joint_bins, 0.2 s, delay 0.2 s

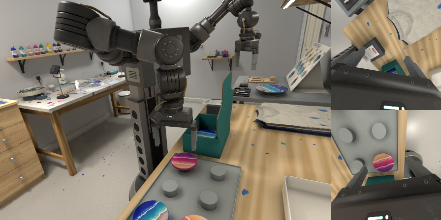R joints 112 45 -123 108 -69 10 -147, 498 -349 121, 0 1 -100, -89 -46 0, 110. L joints 138 28 -126 123 -59 29 -116, 440 220 270, 0 0 -100, 90 -43 0, 110. Torso joints 724. Base. Camera 879 -711 449, -70 61 -37, 68 73 -8

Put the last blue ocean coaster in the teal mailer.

125 130 125 97 126 135 125 255 128 128 128 128 128 128 128 255 128 128 128 128
